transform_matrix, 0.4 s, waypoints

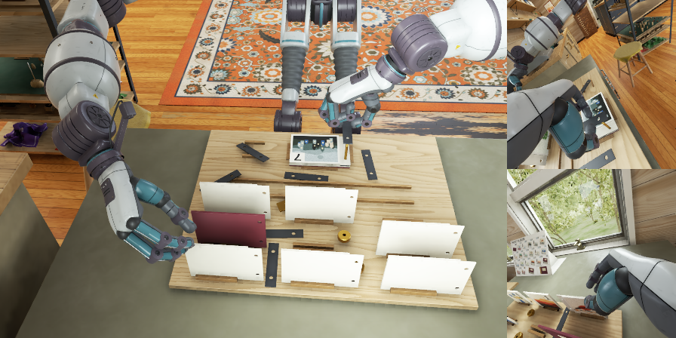R 961 -236 142, 0 77 -64, 100 0 -1, 16, tips 21 40 153, 30 76 154, 6 76 154. L 594 55 87, 2 -1 -100, -6 100 -1, 6, tips 24 -39 134, 27 -74 135, 9 -56 79. Base. Camera 1431 -30 772, -71 -11 -70, -11 99 -5
right matrix: 0.009 1.000 -0.003 0.961 0.643 -0.004 0.766 -0.236 0.766 -0.009 -0.643 0.142; gripper: 0.016; thumb: 0.021 0.040 0.153; index: 0.030 0.076 0.154; middle: 0.006 0.076 0.154
left matrix: -0.998 -0.062 0.018 0.594 -0.063 0.998 -0.006 0.055 -0.018 -0.007 -1.000 0.087; gripper: 0.006; thumb: 0.024 -0.039 0.134; index: 0.027 -0.074 0.135; middle: 0.009 -0.056 0.079
base: 0.000 0.000 0.000

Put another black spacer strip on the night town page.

right matrix: 0.009 1.000 -0.003 0.961 0.643 -0.004 0.766 -0.236 0.766 -0.009 -0.643 0.143; middle: 0.006 0.075 0.154
left matrix: -0.998 -0.065 0.025 0.594 -0.065 0.998 -0.008 0.056 -0.025 -0.009 -1.000 0.076; gripper: 0.000; thumb: 0.025 -0.048 0.130; index: 0.028 -0.066 0.131
